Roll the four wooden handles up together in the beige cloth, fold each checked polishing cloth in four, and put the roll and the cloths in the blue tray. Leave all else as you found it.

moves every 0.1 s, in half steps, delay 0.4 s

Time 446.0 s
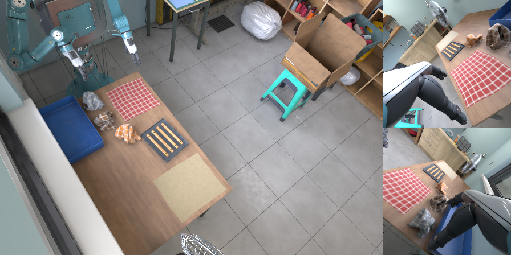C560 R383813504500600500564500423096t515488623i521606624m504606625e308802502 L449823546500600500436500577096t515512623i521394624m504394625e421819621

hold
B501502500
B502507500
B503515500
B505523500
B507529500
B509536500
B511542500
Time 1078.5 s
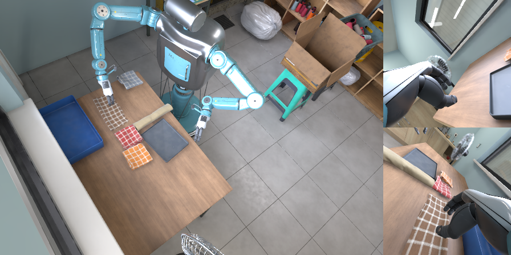C560 R422852486503600492534491406041t515519624i521575625m504575625e409759566 L553847428486577437516564575028t515475625i521432625m504432625e628793465

R496522484504486502500
R497536479507480502500
R495544477507478502500
R498550480506478503500e504562472
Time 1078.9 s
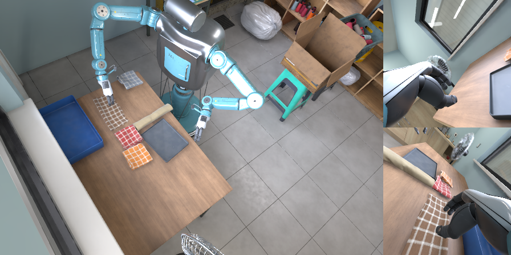C560 R421853486502600492536492407041t515519624i521575625m504575625e409760565 L553847428486577437516564575028t515475625i521432625m504432625e628793465

R498554486506480503500e504568480
R496552490504488504500e505560485
R497544494503492503500e505548490
R500526497
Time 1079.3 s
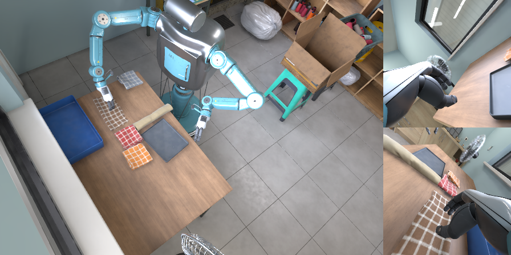C560 R421862482502600498550497414041t515519624i521575625m504575625e410770558 L553847428486577437516564575028t515475625i521432625m504432625e628793465

hold
hold
hold
hold
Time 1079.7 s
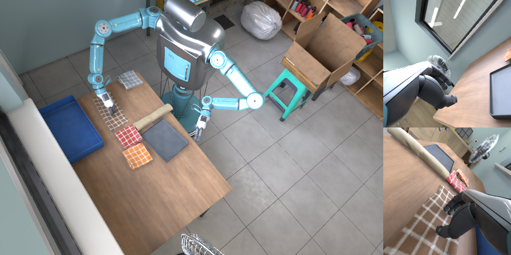C560 R420871480500600500556500417041t515519624i521575625m504575625e411781555 L553847428486577438516564575028t515475625i521432625m504432625e628793465

hold
R500502500
R500506500
R500508500
R500508500
Ri500500501
Rt501500501
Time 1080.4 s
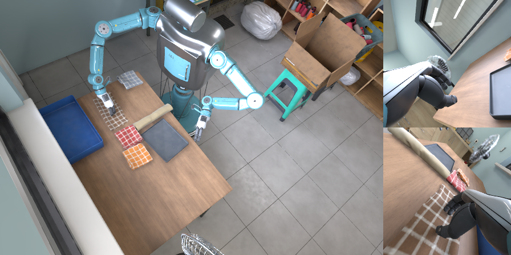C560 R420871480500600500556500417041t515519624i521575625m504575625e411781555 L553847428486577437516564575028t515475625i521432625m504432625e628793465

Ri500501501m500501501
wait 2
Rt501502500i500499500m500500501
Rt500507500i500494500m500495500
R499508501
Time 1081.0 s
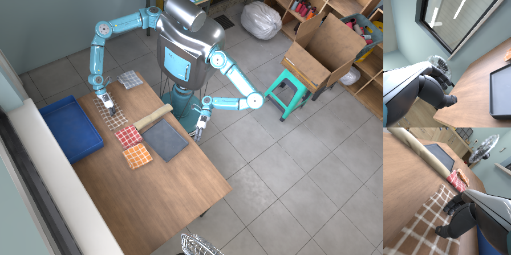C560 R420871480500600500556500417041t515518625i521574626m504575626e411781555 L553847428486577437516564575028t515475625i521432625m504432625e628793465

Ri500493500m500494500
Rt500507500i500493500m500495500
R500506503i500493500m500495500
Rt500507499i500493499m500494499
Rt500507499i500492499m500495500
Rt500506499m500495500
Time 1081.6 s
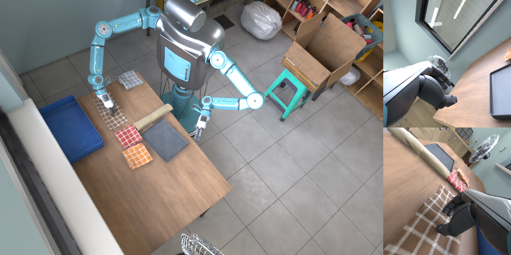C560 R420871480500600500556500417031t515523625i521568626m504569626e411781555 L553847428486577437516564575028t515475625i521432625m504432625e628793465

R500508500t500505500i500495500m500496500
Rt500504500i500495500m500495500
Rt500505500i500495500m500495500
Rt500506500i500494500m500495500
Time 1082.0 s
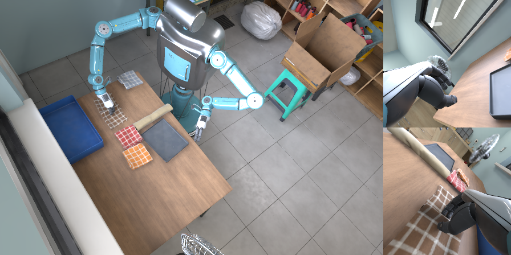C560 R420871480500600500556500417016t515530624i521560625m504562625e411781555 L553847428486577437516564575028t515475625i521432625m504432625e628793465

Rt500506500i500494500m500495500
R500508503t500507500i500493499m500495500
Rt500503499i500494498m500494500
R500506503m500494499
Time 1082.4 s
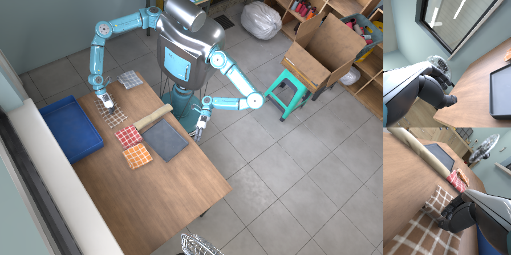C560 R420871480500600500556500417008t515533625i521555626m504557625e411781555 L553847428486577437516564575028t515475625i521432625m504432625e628793465

Rt501508498i499497499m500498499
R499508501t502517496i498493498m500497498
Rt502524492i498488495m501495496
Rt503528490i498484493m501492496
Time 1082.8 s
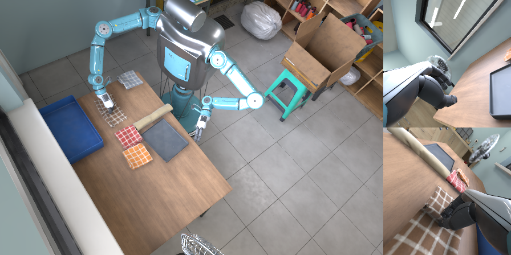C560 R420871480500600500556500417002t515534626i522550626m504552626e411781555 L553847428486577437516564575028t515475625i521432625m504432625e628793465

hold
Rm500492496
hold
hold
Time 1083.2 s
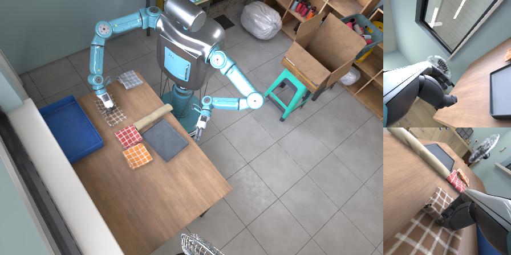C560 R420871480500600500556500417000t514535626i521549625m504552626e411781555 L553847428486577437516564575028t515475625i521432625m504432625e628793465

R500506503
hold
hold
hold
R499508501
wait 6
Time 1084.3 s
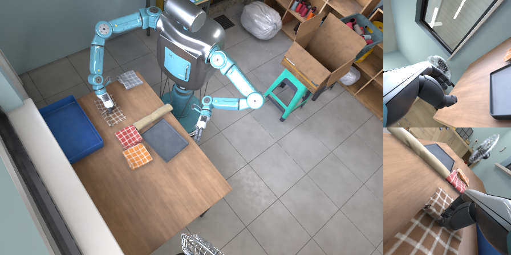C560 R420871480500600500556500417000t514535626i521549625m504552626e411781555 L553847428486577437516564575028t515475625i521432625m504432625e628793465

R501496501
R501486501
R501476501
R501468501e494484514
R504462502
R504460502m501494497
R507454502500498500500
R508452503e494474517
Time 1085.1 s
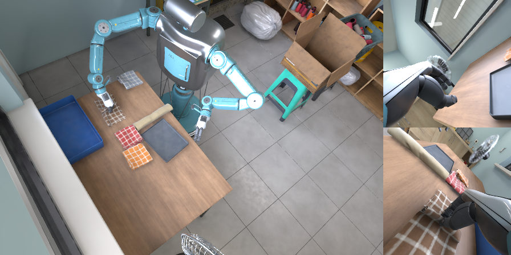C560 R420867480500600500556500417000t514536626i521549625m504550625e410778557 L553847428486577437516564575028t515475625i521432625m504432625e628793465

R511452503
R511454503
R513456502501498499500e498478513
R514460501e498484513
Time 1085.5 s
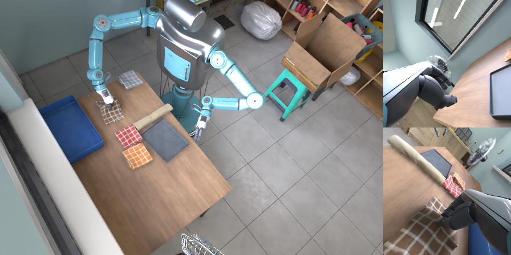C560 R422858481500600500557500418000t514536626i521549625m504550625e409771560 L553847428486577437516564575028t515475625i521432625m504432625e628793465

R514464501500498500500
R514470501
R514474501500498500500
R511478500
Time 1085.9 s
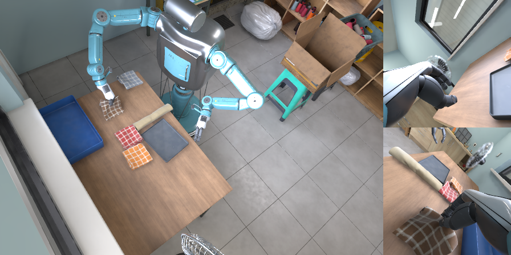C560 R425847481500600500557500418000t514536626i521549625m504550625e408766562 L553847428486577437516564575028t515475625i521432625m504432625e628793465

R506486500
hold
hold
hold
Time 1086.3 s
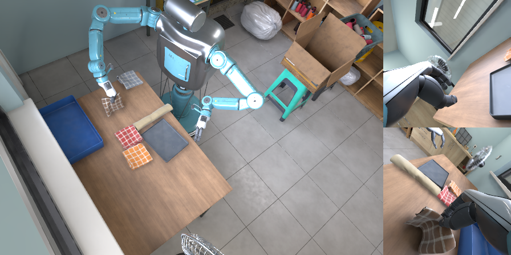C560 R427842481500600500558500419000t514536626i521549625m504550625e409762563 L553847428486577437516564575028t515475625i521432625m504432625e628793465

hold
hold
hold
hold
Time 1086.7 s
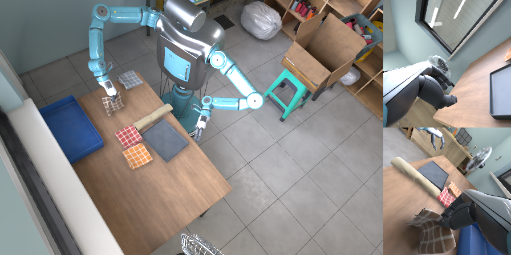C560 R428841482500600500558500419000t514536626i521549625m504550625e409761563 L553847428486577437516564575028t515475625i521432625m504432625e628793465

hold
hold
hold
hold
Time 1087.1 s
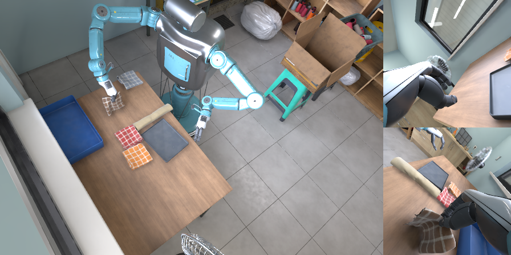C560 R428841481500600500558500419000t514536626i521549625m504550625e409761563 L553847428486577437516564575028t515475625i521432625m504432625e628793465

hold
hold
hold
hold
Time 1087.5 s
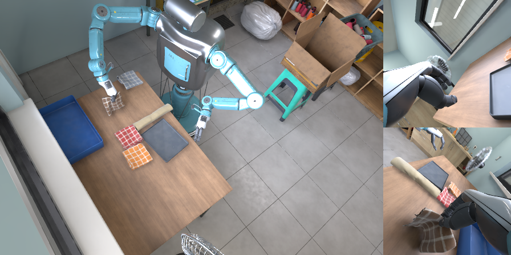C560 R428841482500600500558500419000t514536626i521549625m504550625e409761563 L553847428486577437516564575028t515475625i521432625m504432625e628793465

hold
hold
hold
hold
hold
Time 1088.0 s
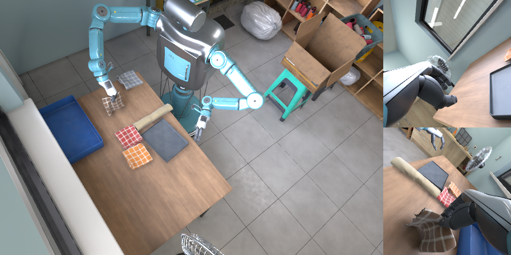C560 R428841482500600500558500419000t514536626i521549625m504550625e409761563 L553847428486577437516564575028t515475625i521432625m504432625e628793465

hold
hold
hold
hold
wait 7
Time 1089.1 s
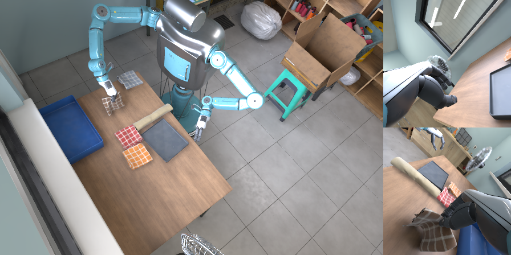C560 R428841481500600500558500419000t514536626i521549625m504550625e409761563 L553847428486577437516564575028t515475625i521432625m504432625e628793465

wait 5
R500510503
R500520506499498499500
R498522510
R494516514497500497500
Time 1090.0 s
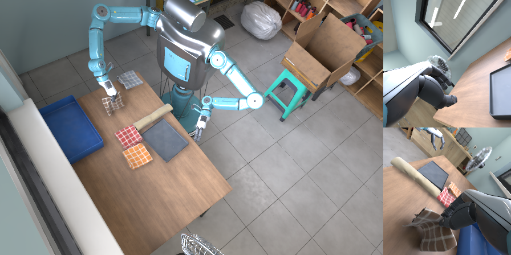C560 R428841481500600500558500419000t514536626i521549625m504550625e409761563 L553847428486577437516564575028t515475625i521432625m504432625e628793465

R489510518494500497500
R485508525493498495500
R482508530492498494500
R477508535492498494500
